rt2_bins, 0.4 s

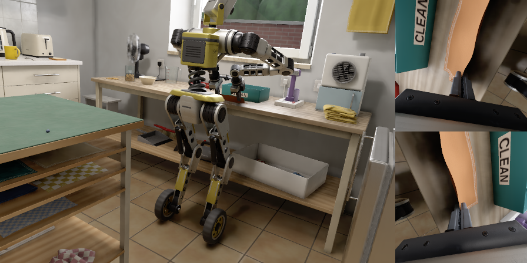R 330 -74 816, 52 1 -86, 86 2 52, 2. L 327 80 816, 52 1 -86, -85 -9 -52, 2. Base. Camera -1403 -869 1121, 81 51 -28, 55 -83 8

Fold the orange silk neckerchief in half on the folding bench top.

0 138 128 153 128 113 128 254 138 128 153 129 112 128 243 128 128 128
